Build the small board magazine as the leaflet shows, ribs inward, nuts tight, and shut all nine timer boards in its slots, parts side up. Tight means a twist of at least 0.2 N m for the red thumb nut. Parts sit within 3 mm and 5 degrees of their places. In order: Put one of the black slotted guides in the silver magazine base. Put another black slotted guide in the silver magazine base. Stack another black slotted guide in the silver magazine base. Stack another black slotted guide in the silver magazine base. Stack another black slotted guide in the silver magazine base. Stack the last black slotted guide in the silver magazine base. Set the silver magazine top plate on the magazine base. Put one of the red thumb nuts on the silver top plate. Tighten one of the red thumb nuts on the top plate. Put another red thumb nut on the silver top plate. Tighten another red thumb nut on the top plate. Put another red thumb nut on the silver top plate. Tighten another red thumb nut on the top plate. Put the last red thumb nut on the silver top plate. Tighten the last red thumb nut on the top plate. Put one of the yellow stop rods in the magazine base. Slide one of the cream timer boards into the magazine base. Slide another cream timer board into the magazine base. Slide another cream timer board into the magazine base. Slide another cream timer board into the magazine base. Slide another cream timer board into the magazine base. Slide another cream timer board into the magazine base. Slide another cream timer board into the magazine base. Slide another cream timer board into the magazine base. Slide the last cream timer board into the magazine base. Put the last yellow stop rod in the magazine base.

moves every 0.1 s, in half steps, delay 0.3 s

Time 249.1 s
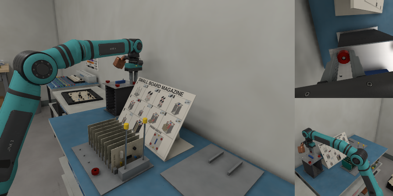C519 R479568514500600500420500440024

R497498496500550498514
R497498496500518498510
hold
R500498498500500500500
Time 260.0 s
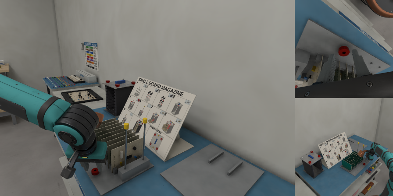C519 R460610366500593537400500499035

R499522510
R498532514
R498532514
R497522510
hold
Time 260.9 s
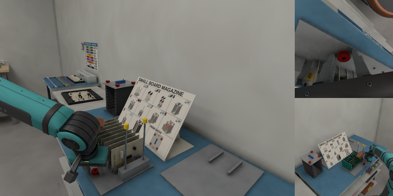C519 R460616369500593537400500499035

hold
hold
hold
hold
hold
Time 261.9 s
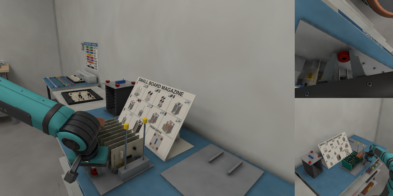C519 R460614368500593537400500499024

R499400518498492500500
R500408555496484499500
R498416587496476499500
R500420613496470499500
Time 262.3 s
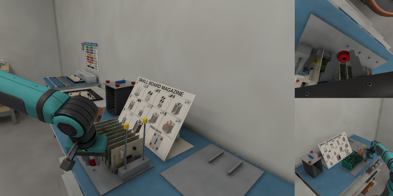C519 R460600367499593537400500497024

R500422627496468499500
R501422633498466498500
R499424637498466498500
R500426639498464498500
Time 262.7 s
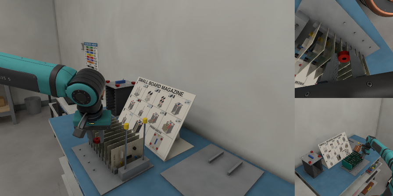C519 R460586384495594533402501482024

R500432641498464498500
R499438646500464500500
R499446648500464500500
R497454650500464500500
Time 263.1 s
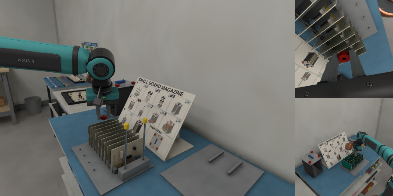C519 R461574406490595528407501463024

R497460652500464502500
R496468654500464502500
R498474654500464502500
R496480656500464502500
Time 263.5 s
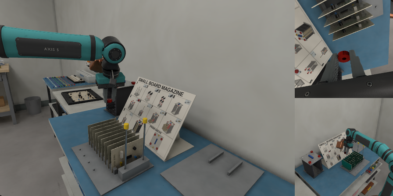C519 R461566431485596524416501445024

R496484656500464502500
R496488658503466504500
R496490656503466504500
R496490656503466504500
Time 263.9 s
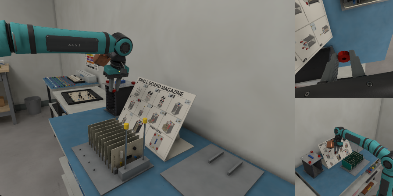C519 R460563456479596520429499429024

R496490656503464504500
R498490656503464504500
R498488656503464506500
R498488656505466505500
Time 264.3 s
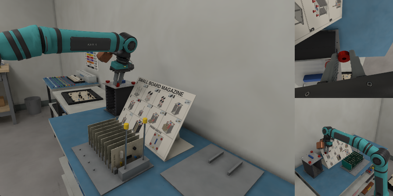C519 R460561482474595516445498417024

R496488656505466505500
R496490654505466505500
R497490646505468505500
R498494626503472506500
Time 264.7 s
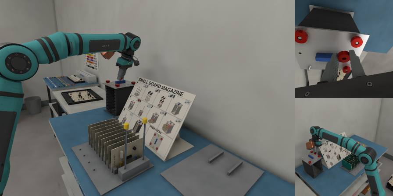C519 R460559508469594511463499407024

R498498599503478506500
R497506565503484504500
R499512536
R500510516
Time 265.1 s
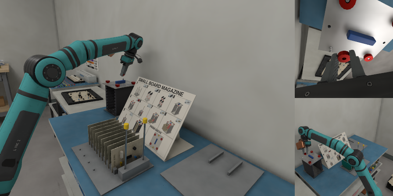C519 R459558530465593507479499402024

R501506504
hold
hold
hold
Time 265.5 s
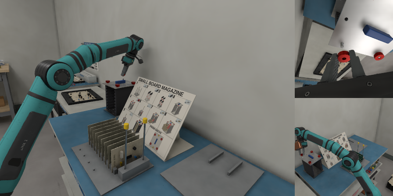C519 R459560535464593506482500402024

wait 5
R502500498
R502504498
R502508498
R500510498
R500510498
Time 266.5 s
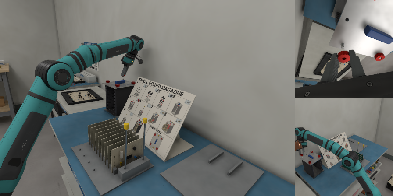C519 R460560535464593506482500402024

R500510498
R500510498
R499512496
R499512496
